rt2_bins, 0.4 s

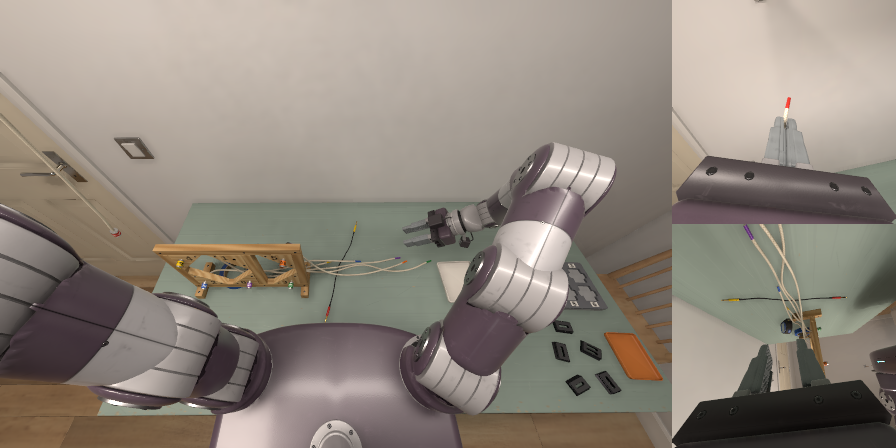R 411 -218 215, 10 77 -63, -99 9 -5, 36. L 326 410 847, 99 -8 -12, -12 -93 -36, 4. Base. Head 0 54. Camera 14 0 825, 59 0 -81, 0 -100 0

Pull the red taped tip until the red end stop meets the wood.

0 136 190 132 138 103 182 158 43 156 121 114 134 167 255 128 128 128 128 128
